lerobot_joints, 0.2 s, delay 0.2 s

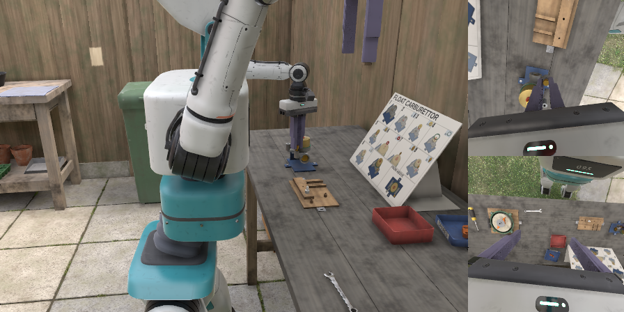R joints 163 10 -128 66 -20 109 -137, 360 -94 1342, 0 0 -100, 0 100 0, 128. L joints 36 95 -35 112 94 -89 133, 343 476 952, -1 0 -100, -91 -42 0, 14. Torso joints 367. Base. Camera 107 -919 1437, 1 94 -35, 100 -2 -2
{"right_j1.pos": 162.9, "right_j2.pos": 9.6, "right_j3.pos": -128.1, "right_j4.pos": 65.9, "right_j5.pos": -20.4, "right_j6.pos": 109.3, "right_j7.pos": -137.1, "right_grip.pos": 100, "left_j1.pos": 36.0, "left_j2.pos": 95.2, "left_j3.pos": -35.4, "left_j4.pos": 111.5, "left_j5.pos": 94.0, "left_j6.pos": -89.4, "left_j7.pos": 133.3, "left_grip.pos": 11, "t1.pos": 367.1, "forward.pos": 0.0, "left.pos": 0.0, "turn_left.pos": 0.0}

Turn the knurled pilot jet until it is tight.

{"right_j1.pos": 162.9, "right_j2.pos": 9.6, "right_j3.pos": -128.1, "right_j4.pos": 65.9, "right_j5.pos": -20.4, "right_j6.pos": 109.3, "right_j7.pos": -137.1, "right_grip.pos": 100, "left_j1.pos": 35.7, "left_j2.pos": 95.4, "left_j3.pos": -35.3, "left_j4.pos": 111.8, "left_j5.pos": 94.0, "left_j6.pos": -89.1, "left_j7.pos": 94.8, "left_grip.pos": 0, "t1.pos": 367.1, "forward.pos": 0.0, "left.pos": 0.1, "turn_left.pos": 0.0}
